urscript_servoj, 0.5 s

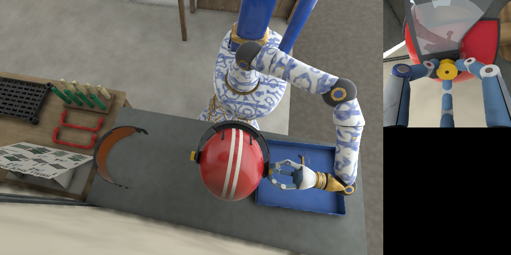R joints -67 76 -45 69 -26 102 -16, 477 143 205, 0 -100 0, 64 0 -77, 27, tips 0 -22 145, 18 12 145, -18 11 145. Torso joints 513. Base. Camera 664 -81 1012, -35 -11 -93, -20 98 -4
servoj([-1.1745, 1.3307, -0.7936, 1.2128, -0.4475, 1.7741, -0.2757])
rq_move(206)
set_thumb([0.000, -0.022, 0.145])
set_index([0.018, 0.012, 0.145])
set_middle([-0.018, 0.011, 0.145])
set_torso([0.513])
set_base([0.000, 0.000, 0.0000])

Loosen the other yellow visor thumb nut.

servoj([-1.0462, 1.2381, -0.5198, 1.2078, -0.6420, 1.8705, -1.2557])
rq_move(233)
set_thumb([0.000, 0.005, 0.130])
set_index([-0.012, -0.010, 0.121])
set_middle([0.014, -0.008, 0.120])
set_base([0.000, 0.000, 0.0005])
